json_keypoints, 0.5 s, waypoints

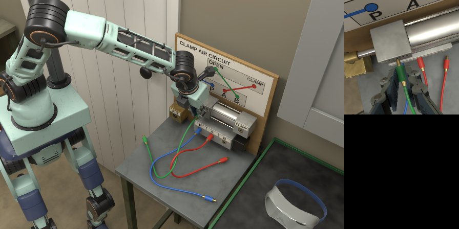R 350 439 167, -11 35 -93, 96 29 -1, 13. Base. Camera 1011 -149 1075, -56 41 -72, 58 81 1
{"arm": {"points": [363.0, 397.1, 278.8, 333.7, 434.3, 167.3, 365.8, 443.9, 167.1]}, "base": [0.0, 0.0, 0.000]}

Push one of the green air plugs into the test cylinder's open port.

{"arm": {"points": [355.9, 418.6, 282.0, 331.3, 461.4, 172.2, 350.5, 467.1, 171.9]}, "base": [0.1, -0.3, -0.001]}
